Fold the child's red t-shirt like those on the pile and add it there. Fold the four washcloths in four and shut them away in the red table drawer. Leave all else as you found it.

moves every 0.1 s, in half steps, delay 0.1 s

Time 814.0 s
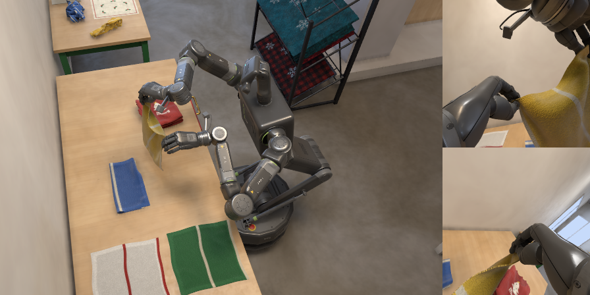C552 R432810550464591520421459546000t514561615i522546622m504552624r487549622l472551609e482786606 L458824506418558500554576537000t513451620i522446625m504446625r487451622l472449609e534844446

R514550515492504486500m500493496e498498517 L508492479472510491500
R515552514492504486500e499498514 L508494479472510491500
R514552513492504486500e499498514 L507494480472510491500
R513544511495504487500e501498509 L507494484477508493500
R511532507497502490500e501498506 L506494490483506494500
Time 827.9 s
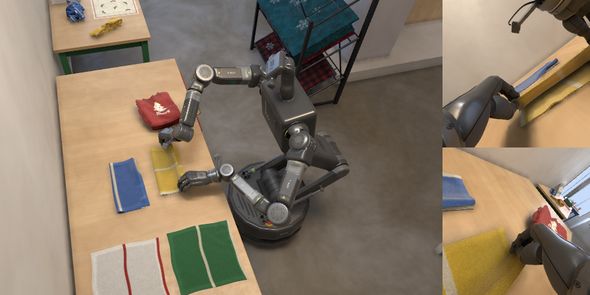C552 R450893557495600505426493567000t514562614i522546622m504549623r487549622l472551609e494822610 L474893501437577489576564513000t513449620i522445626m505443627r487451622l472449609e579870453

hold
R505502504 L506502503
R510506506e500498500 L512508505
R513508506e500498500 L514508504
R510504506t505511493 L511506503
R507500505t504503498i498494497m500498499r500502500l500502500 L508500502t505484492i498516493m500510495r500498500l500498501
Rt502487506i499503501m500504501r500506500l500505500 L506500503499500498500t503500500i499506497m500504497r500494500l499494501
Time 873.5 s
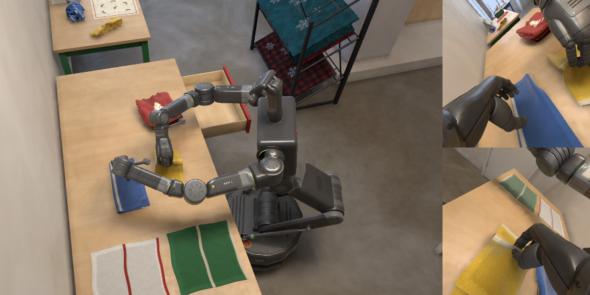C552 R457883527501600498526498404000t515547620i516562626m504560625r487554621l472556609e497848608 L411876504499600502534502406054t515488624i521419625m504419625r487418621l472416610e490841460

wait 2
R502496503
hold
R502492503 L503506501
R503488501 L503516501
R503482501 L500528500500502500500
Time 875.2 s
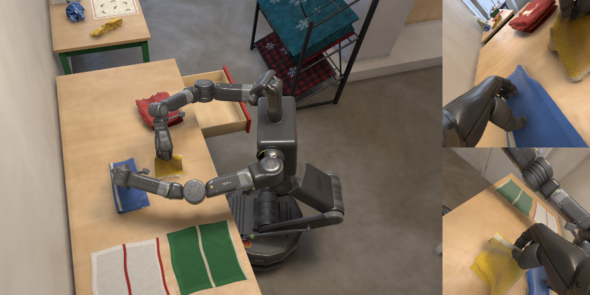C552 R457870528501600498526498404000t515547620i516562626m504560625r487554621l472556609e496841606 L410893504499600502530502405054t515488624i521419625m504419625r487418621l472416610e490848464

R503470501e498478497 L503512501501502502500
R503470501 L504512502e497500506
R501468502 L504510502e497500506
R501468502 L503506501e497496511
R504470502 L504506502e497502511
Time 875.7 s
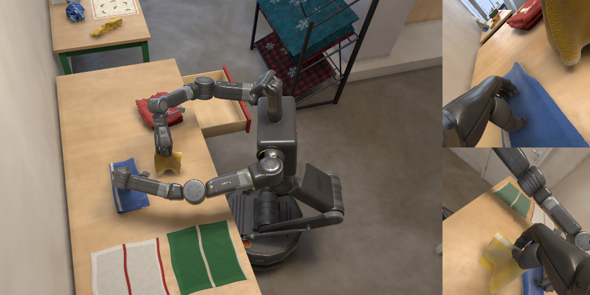C552 R457863527501600498526498404000t515547620i516562626m504560625r487554621l472556609e496836606 L410896504499600502529503404054t515488624i521419625m504419625r487418621l472416610e490849465

R504472502 L504502502e498500508
R503480501 Le497502506
R501488502 L503502501t501501500m500499500
hold
hold
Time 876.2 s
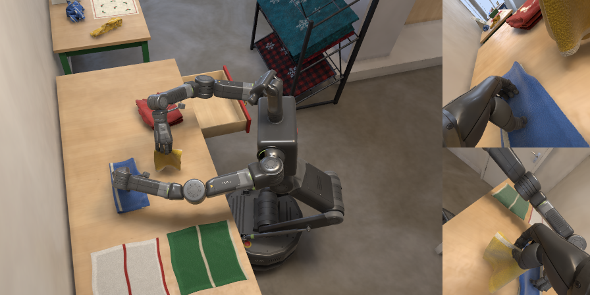C552 R457859527501600498526498404000t515547620i516562626m504560625r487554621l472556609e496834605 L410897504499600502529503404054t515488624i521419625m504419625r487418621l472416610e490849465

L505502501i499499500
hold
hold
hold
Lm501498500
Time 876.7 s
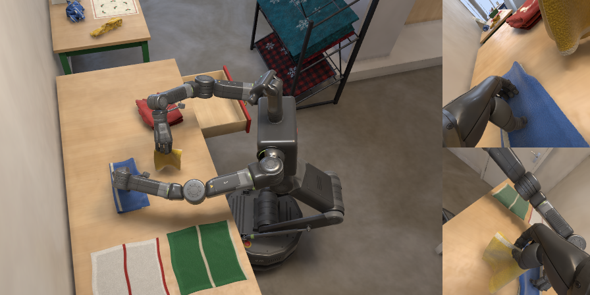C552 R457859527501600498526498404000t515547620i516562626m504560625r487554621l472556609e496834605 L410897504499600502529503404054t515488624i521419625m504419625r487418621l472416610e490849465

hold
Lt501496500i500502500m500501500r500505500l500504500
Lt501486499i500507500m500504500r500506500l500507500
Lt502477497i500512499m500507499
Lt502476496i500513499m500508499r500504500l500504500
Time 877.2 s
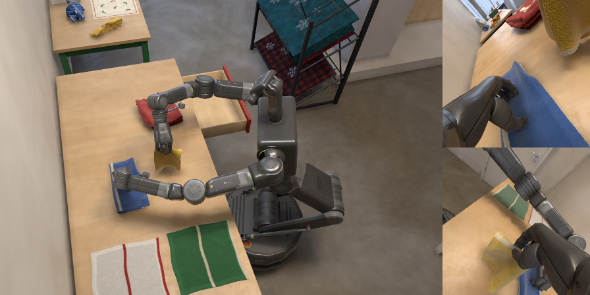C552 R457859527501600498526498404000t515547620i516562626m504560625r487554621l472556609e496834605 L410897504499600502529502404045t515482624i521422625m504420625r487422621l472421610e490849465

Lt501482496i500511498m500509499r500506500l500505500
Lt500494499r500508500l500507500
Lt500501501i500503500r500506500
Lt499509503i500497501m500499501r500501500l501500500
Lt499515503i500493501m500496501r500495500l501496500
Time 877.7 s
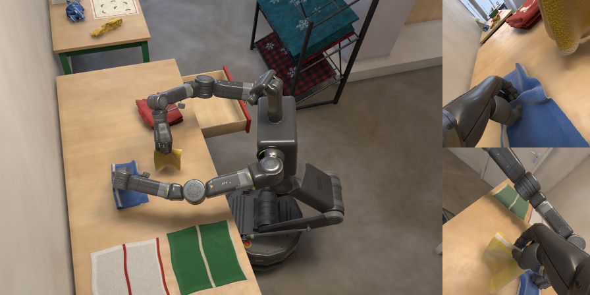C552 R457859527501600498526498404000t515547620i516562626m504560625r487554621l472556609e496834605 L410897504499600503529503404016t516463621i520434624m504430624r487431622l472429610e490849465

Lt499516503i501492501r500494500l500494500
Lt499515502i501493501m500496501
L503500501t500512501i501495501
Lt500510501i500496501m500498501
Lt500508500
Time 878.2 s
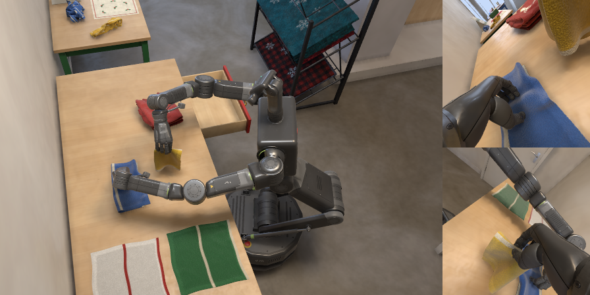C552 R457859528501600498526498404000t515547620i516562626m504560625r487554621l472556609e496834605 L410897504499600502529503404040t515480624i521425625m504426625r487425622l472423610e490849465

hold
Lt500495500i500503500m500501500r500505500l500504500
Lt502480497i500510498m500505499r500506500l500506500
Lt503466491i499518496m500509498
Lt504463487i499519495m500511497r500503500l500504500
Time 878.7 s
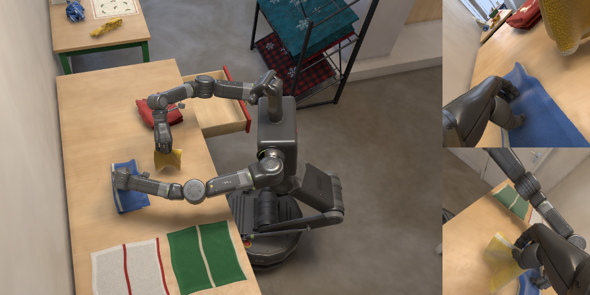C552 R457859527501600498526498404000t515547620i516562626m504560625r487554621l472556609e496834605 L410897504499600502529503404029t515473623i521430625m504428625r487430622l472427610e490849465

Lt502476490i499515496m500510497r500505500l500505500
Lt501493498i500508498m500506499r500506500l500506500
Lt500498500i500507499m500503500r500506500l501506500
Lt500502502i500505500m500502501r500505500l501505500
Lt500499501i500506499m500503500
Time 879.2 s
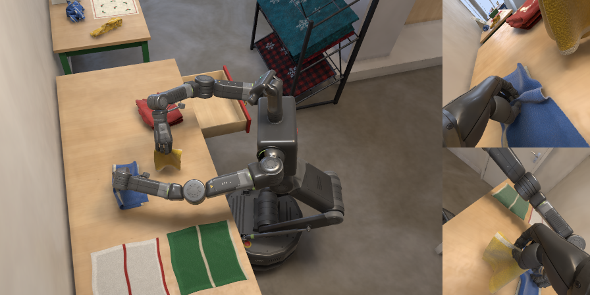C552 R457859527501600498526498404000t515547620i516562626m504560625r487554621l472556609e496834605 L410897504499600502529503404003t517455619i521438624m504436624r487437622l472435610e490849465

Lt500499501r500503500l500503500
Lt501490497i500510497m500506499r500503500l500503500
hold
Lt502481490i499516494m500508497r500502500
Lt502478488i499518493m500509496r500502500l500502500
Lt503476487i499519492m500509496r500502500
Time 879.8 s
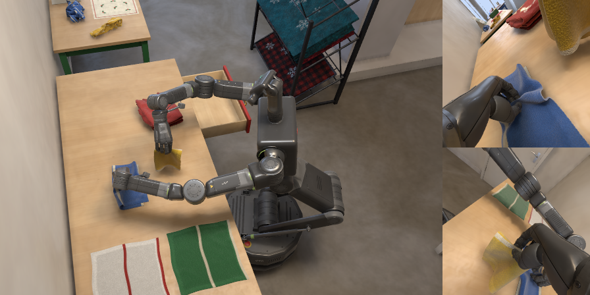C552 R457859527501600498526498404000t515547620i516562626m504560625r487554621l472556609e496834605 L410897504499600503529503404001t517456620i520439625m504439624r487442622l473440610e490849465

Lm501509497r500502500
Lt503476487i500520493m501510497l500501500
Li501520492r500502500
Lt504475486i501521492m501510496l500502500
Lt504474486m501511496r500503499
Li501521492
hold
Lt504473485i501522491m500511495l500501500
Lm500512495r501502500l500502500
hold
Li500523491
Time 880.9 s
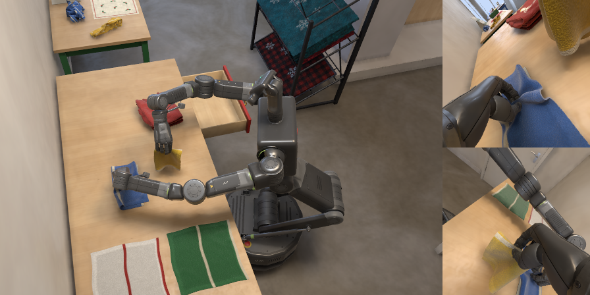C552 R457859527501600498526498404000t515547620i516562626m504560625r487554621l472556609e496834605 L410897504499600503529503404000t516456621i519440625m504441625r487446622l472445610e490849465

hold
L503500501t504472485
L503496501t504471484r500502500
L503490501i502523490m501512495l500501500
L503480501
L503470501
L504464502
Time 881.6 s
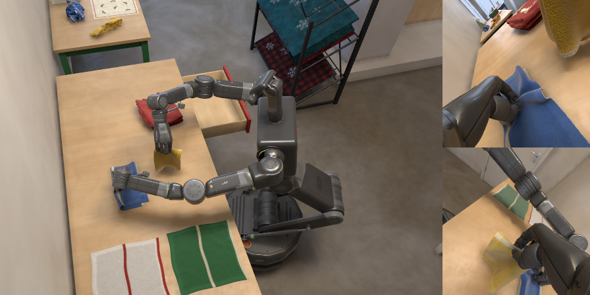C552 R457859527501600498526498404000t515547620i516562626m504560625r487554621l472556609e496834605 L410894503499600502529503404000t515456622i516441625m504442626r488447622l472446610e490848465

L505464501
L505464501
L503464501
L504462502
L504462502
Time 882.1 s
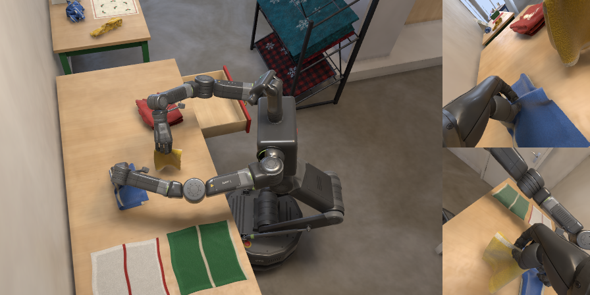C552 R457859527501600498526498404000t515547620i516562626m504560625r487554621l472556609e496834605 L410887503499600502529503404000t515456622i516441626m504442626r488448622l472446610e490845464

L504460502
L504460502
L504460502
L503460501
L503456501
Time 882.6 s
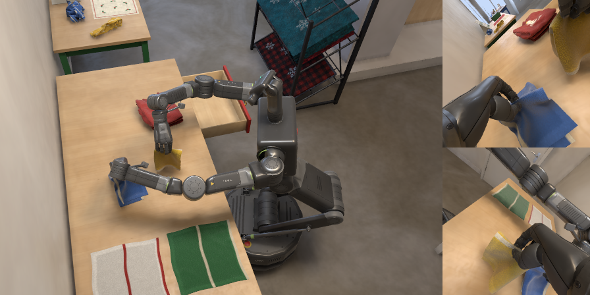C552 R457859527501600498526498404000t515547620i516562626m504560625r487554621l472556609e496834605 L410877504499600502529503404000t516456622i516441626m504442626r488448622l472446610e489839464

L505456501
L504454502
L504456502
L504454502
L504454502
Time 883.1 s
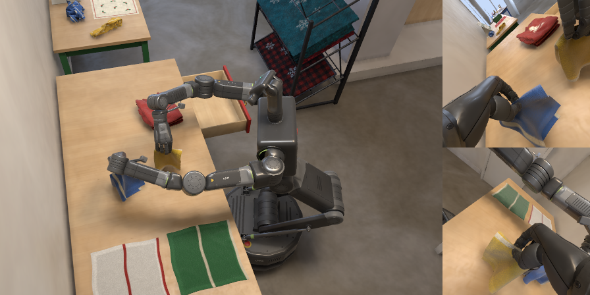C552 R457859527501600498526498404000t515547620i516562626m504560625r487554621l472556609e496834605 L410867504499600502529503404000t516456622i516441626m504442626r488448622l472446610e489834467

L505452501
L505452501
L505458501
L504470502
L504482502
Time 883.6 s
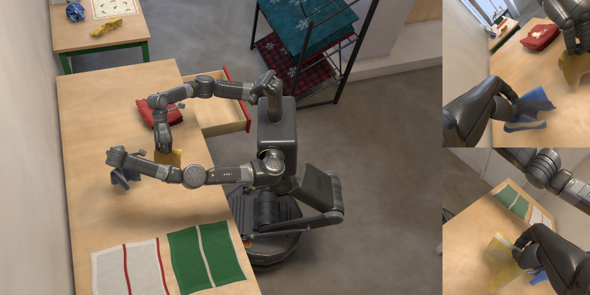C552 R457859527501600498526498404000t515547620i516562626m504560625r487554621l472556609e496834605 L410857503499600502529503404000t516456622i516441626m504441626r488448622l472446610e488828469

hold
hold
L505498501
hold
hold
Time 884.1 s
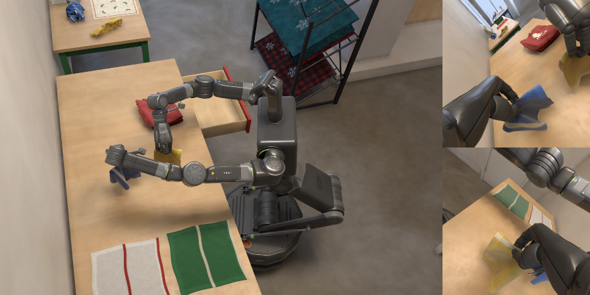C552 R457859527501600498526498404000t515547620i516562626m504560625r487554621l472556609e496834605 L410856504499600502529503404000t516456622i516441626m504442626r488448622l472446610e488826471

L505498501
hold
hold
hold
hold
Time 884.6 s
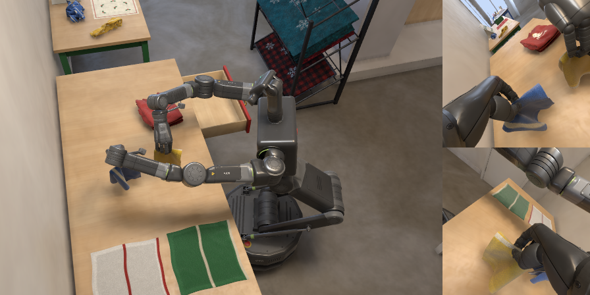C552 R457859527501600498526498404000t515547620i516562626m504560625r487554621l472556609e496834605 L410856504499600502529503404000t516456622i516441626m504442626r488448622l472446610e488826471

hold
hold
hold
hold
hold
